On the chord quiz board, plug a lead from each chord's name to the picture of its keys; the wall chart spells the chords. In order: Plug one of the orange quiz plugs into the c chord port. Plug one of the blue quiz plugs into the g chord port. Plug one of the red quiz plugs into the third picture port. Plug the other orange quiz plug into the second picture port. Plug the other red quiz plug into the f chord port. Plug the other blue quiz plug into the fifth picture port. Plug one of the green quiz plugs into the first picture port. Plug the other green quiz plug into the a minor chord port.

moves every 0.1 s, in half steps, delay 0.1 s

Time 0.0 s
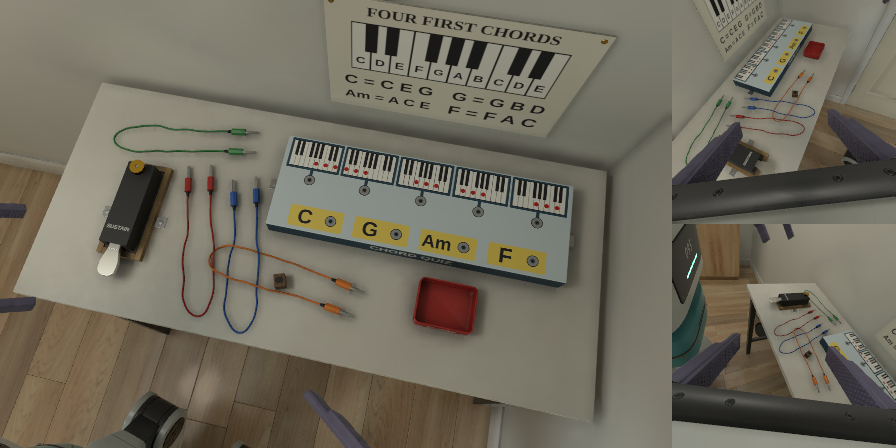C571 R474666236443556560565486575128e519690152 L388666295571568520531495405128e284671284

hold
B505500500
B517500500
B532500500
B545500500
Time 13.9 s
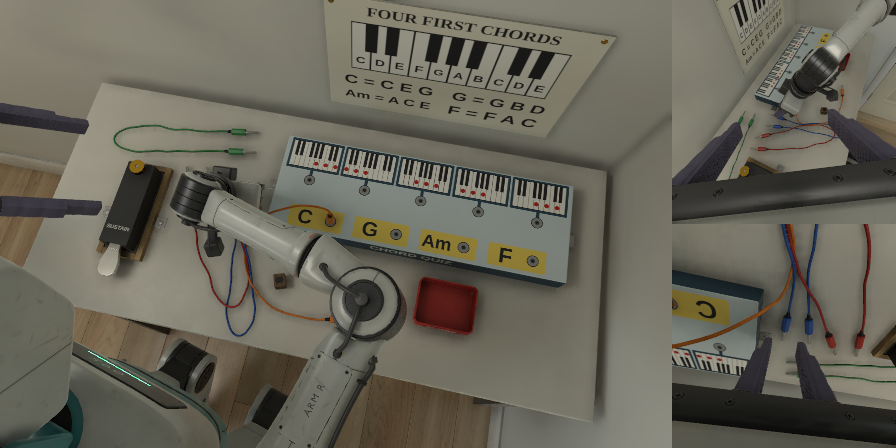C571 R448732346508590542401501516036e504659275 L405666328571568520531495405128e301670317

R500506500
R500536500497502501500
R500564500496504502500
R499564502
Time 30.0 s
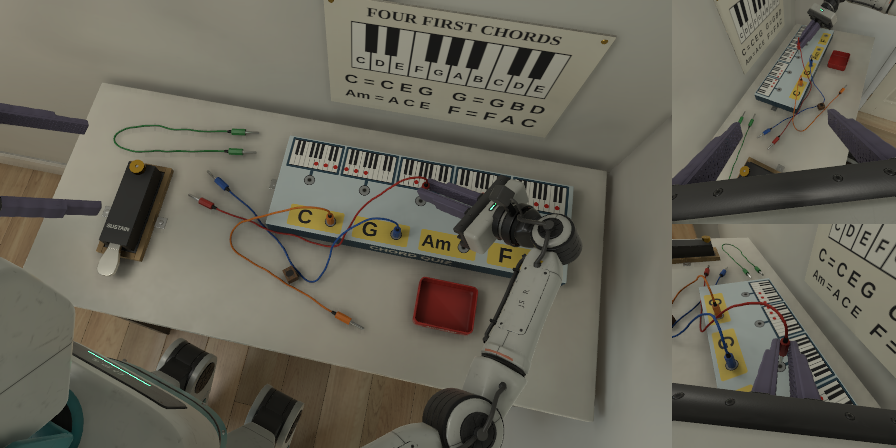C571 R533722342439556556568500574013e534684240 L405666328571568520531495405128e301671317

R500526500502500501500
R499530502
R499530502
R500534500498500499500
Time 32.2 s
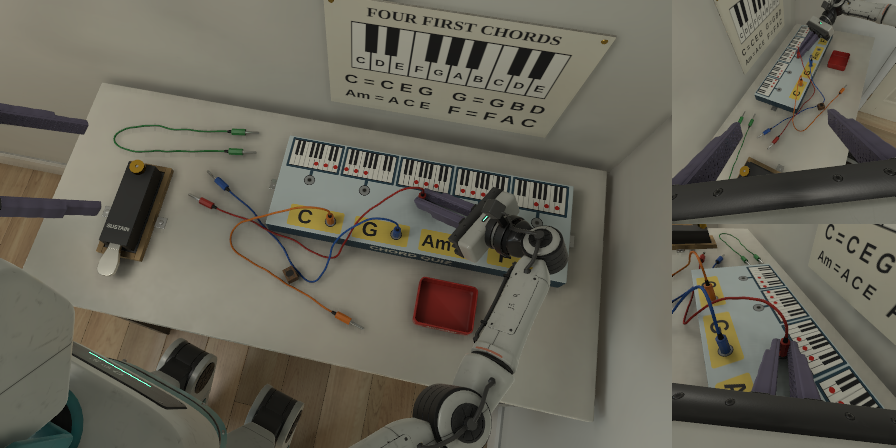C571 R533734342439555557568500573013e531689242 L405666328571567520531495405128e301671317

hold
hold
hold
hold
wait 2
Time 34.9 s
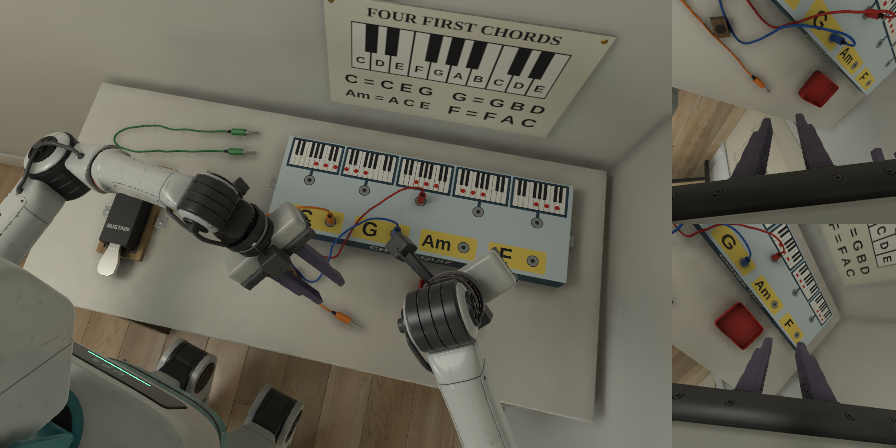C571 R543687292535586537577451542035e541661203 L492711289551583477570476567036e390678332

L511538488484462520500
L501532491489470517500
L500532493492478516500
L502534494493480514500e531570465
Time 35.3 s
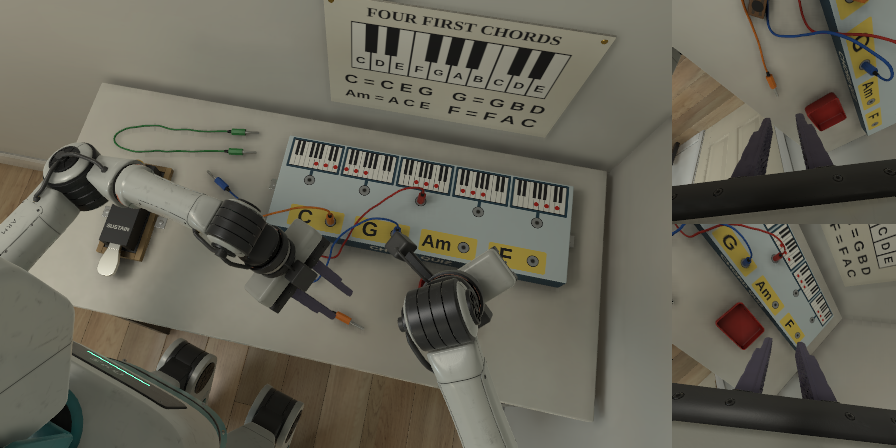C571 R543687292535586536577452542035e541661203 L493718287544588480556490582036e396679329

L503558495492480516500e532610449
L504584498492482516500e522594450
L504564498495490511500e511552469
L501526498e505516489
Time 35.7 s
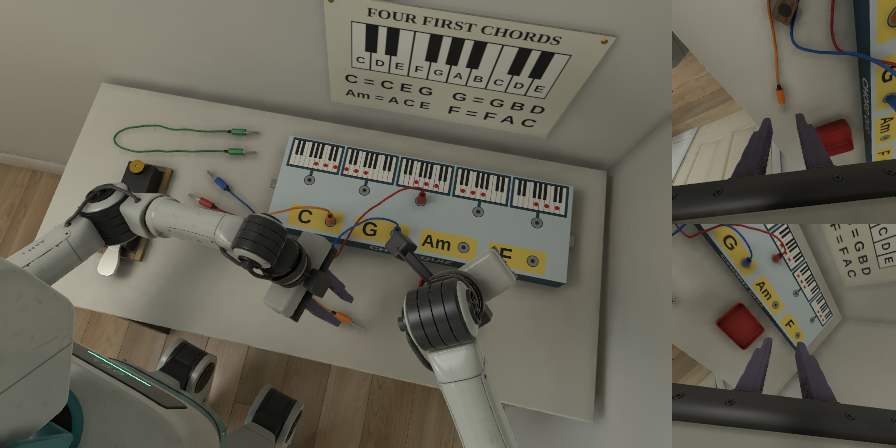C571 R543687292534587536577452542035e541661203 L493732286537590479548500588036e401698320

Le501502498
hold
L500500500
L499526502
L496560502
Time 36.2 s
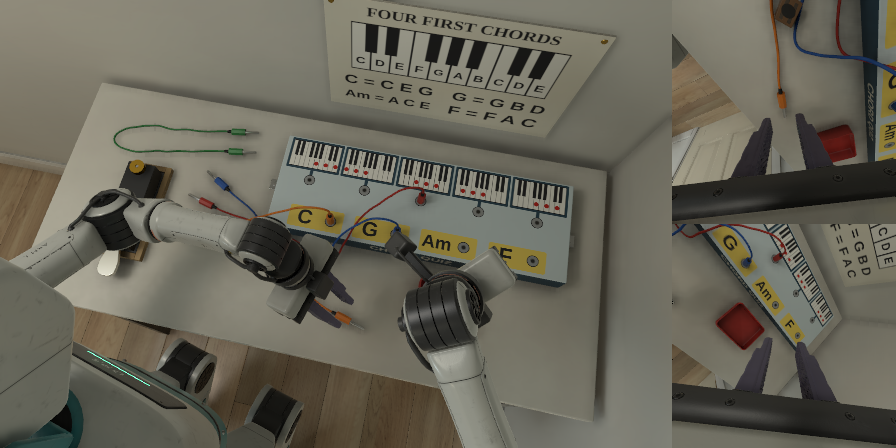C571 R543687292534586536577452542035e541661203 L493733286538590480547500588036e400699319

L497566501
L499552502
L500532500502500501500
L500518500
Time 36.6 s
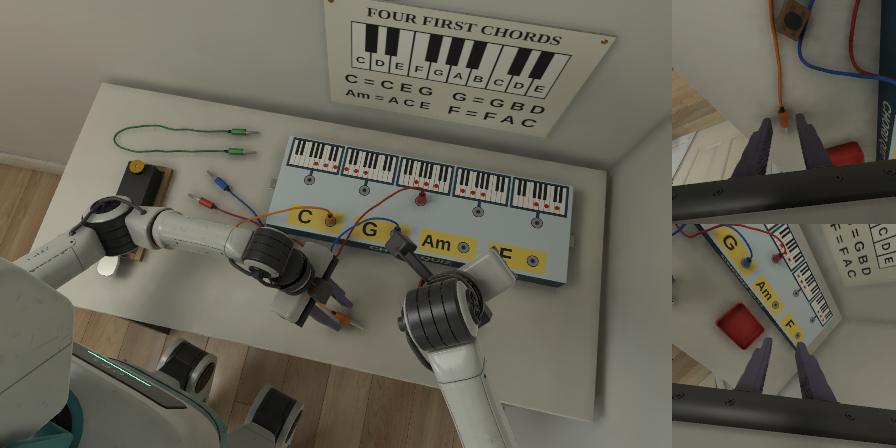C571 R543687292534587536577452542035e541661203 L493746286537591480547500588036e398705318

L500508500
hold
L500500500500500500464
hold
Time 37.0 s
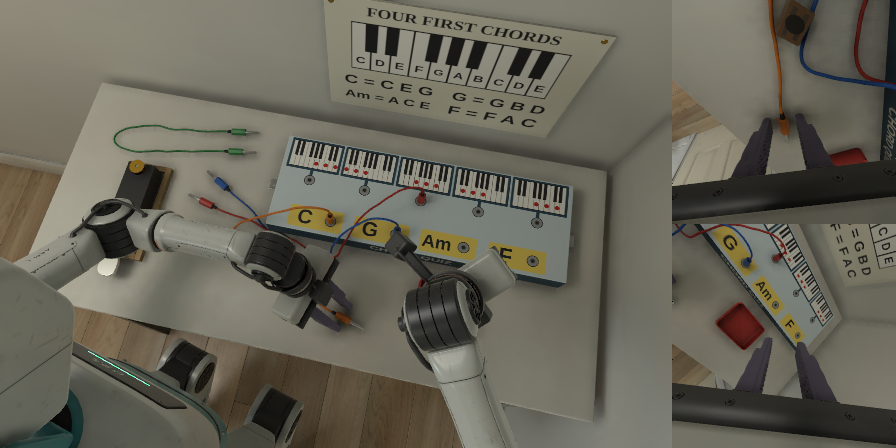C571 R543687292534587536577452542035e541661203 L493747286537591480548500588036e398705318

hold
hold
hold
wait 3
L504466515505500493500
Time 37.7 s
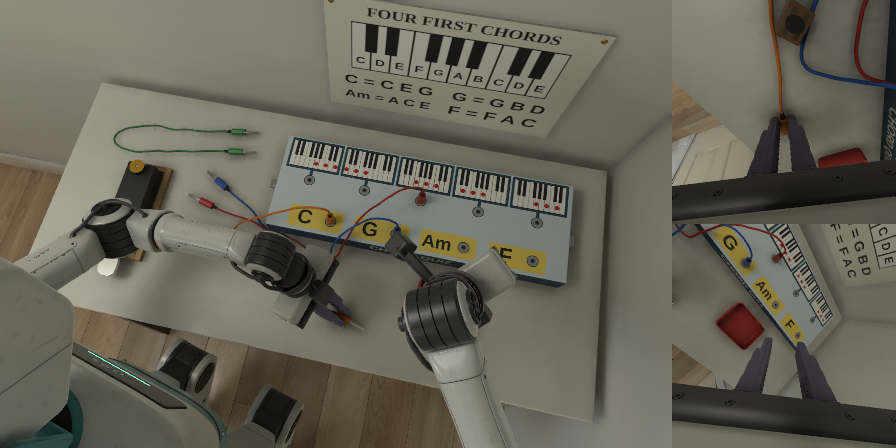C571 R543687292534587536577452542035e541661203 L493747286537591480548500588013e398705318

L506430531508502488500
L506408541510502485500
L507398546512502482500
L503396548522514479500
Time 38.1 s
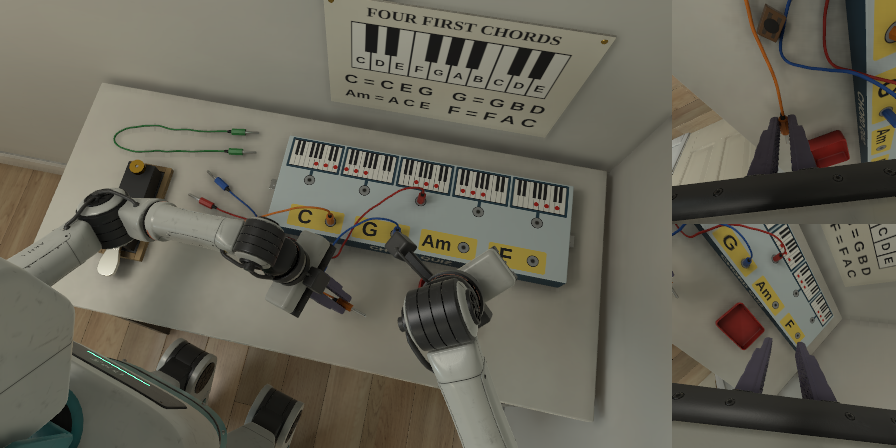C571 R543687292534587536577452542035e541661203 L494731293545588486548489587013e396697323

L499402548531528475500
L498424545537538477500
L497448544542542480500
L498466545544546482500
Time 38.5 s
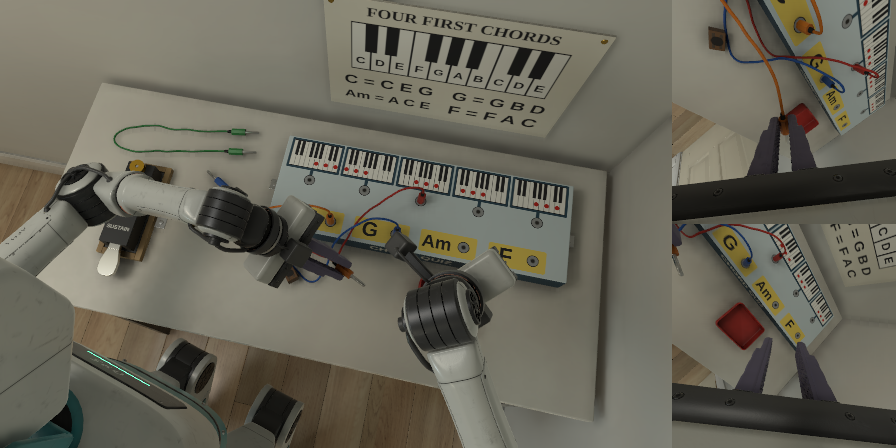C571 R543687292534587537577452542035e541661203 L494712304558581495562460568013e390689330

L501476549543548483500
L506478555541548482500
L511478558543546483500
L517480560546542483500
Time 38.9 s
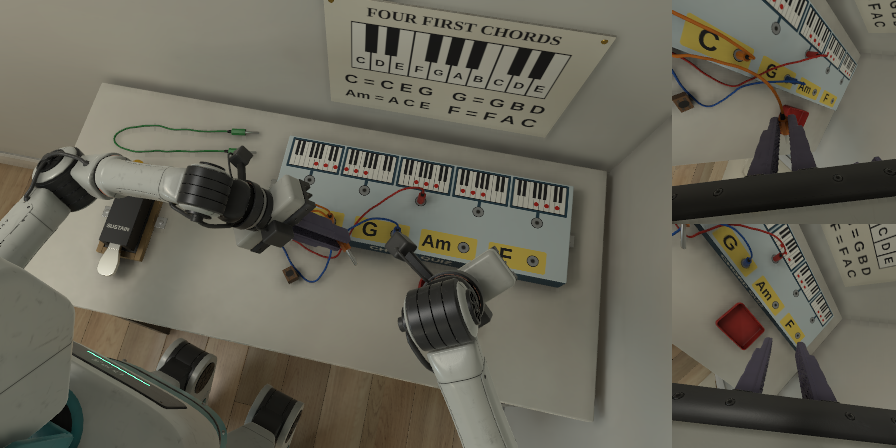C571 R543687292534587536577452542035e541661203 L495706315567574497572435525013e382687334

L522484561547540481500
L525486558550538481500
L527488557551536479500
L529492554553536478500
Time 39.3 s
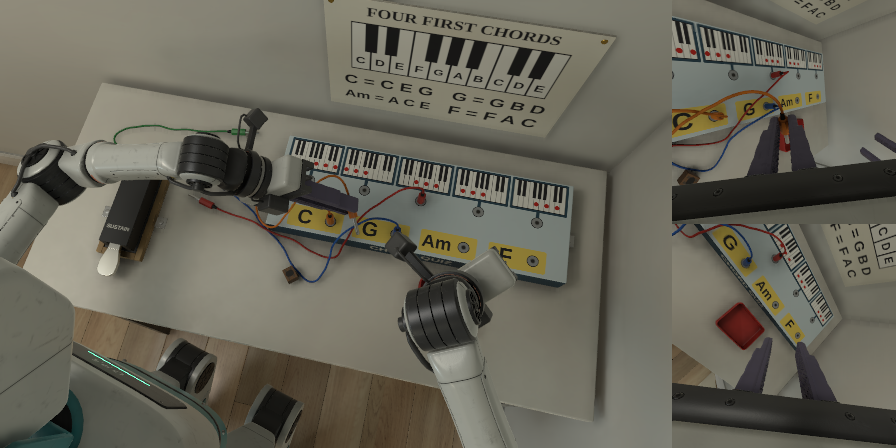C571 R543687292534587536577452542035e541661203 L500702328577564501562425477013e378686335

L528498548555534479500
L523502540554532481500
L520506535554530481500
L514510529555530484500
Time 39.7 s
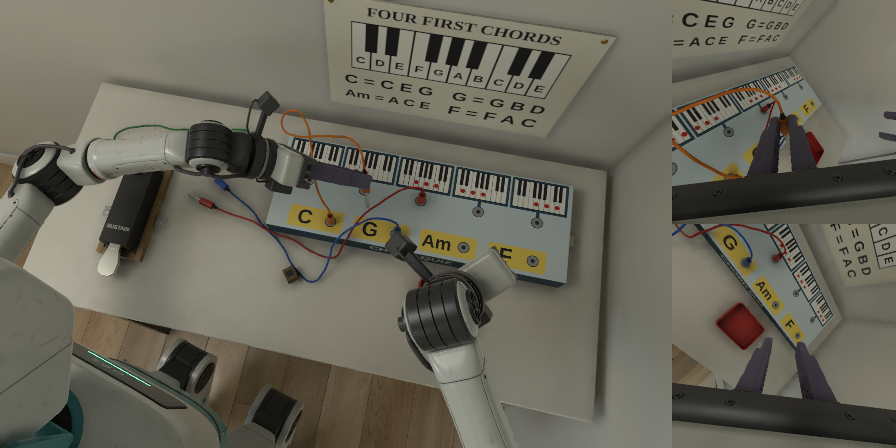C571 R543687292534587536577452542035e541661203 L506702338586550503540436434013e375689336

L509516523555530487500
L504518519555528487500
L500522517556526489500
L496528517558524493500
